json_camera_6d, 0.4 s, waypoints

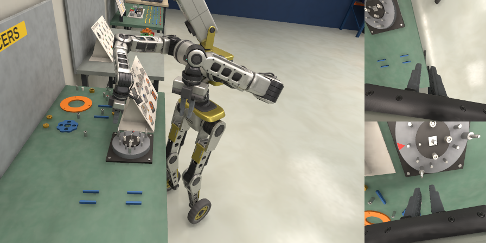R -311 -10 1155, -31 80 52, 15 58 -80, 18. L 13 -29 882, -14 84 52, 93 30 -23, 18. Base. Camera 824, 12 -82 -56
{"right": {"position": [-0.311, -0.010, 1.155], "rotation": [0.940, 0.170, 0.297, 0.150, 0.576, -0.803], "gripper": 0.018}, "left": {"position": [0.013, -0.029, 0.882], "rotation": [0.352, -0.446, 0.823, 0.925, 0.299, -0.233], "gripper": 0.018}, "base": [0.000, 0.000, 0.000]}

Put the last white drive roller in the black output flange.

{"right": {"position": [-0.447, -0.071, 1.177], "rotation": [0.949, 0.239, 0.204, 0.034, 0.567, -0.823], "gripper": 0.018}, "left": {"position": [0.013, -0.029, 0.882], "rotation": [0.352, -0.446, 0.823, 0.925, 0.299, -0.233], "gripper": 0.018}, "base": [0.000, 0.000, 0.000]}
